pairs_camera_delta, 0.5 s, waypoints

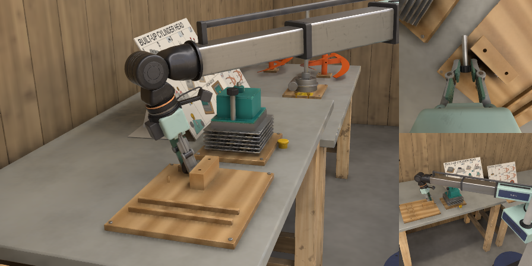R -24 64 1146, 35 83 44, 44 27 -86, 22. Base. Camera 446, -4 -95 -32

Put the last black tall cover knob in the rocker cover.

position x=-1 y=-27 z=-9 grip=-22 | base forward=+0 left=+0 turn_left=+0.0
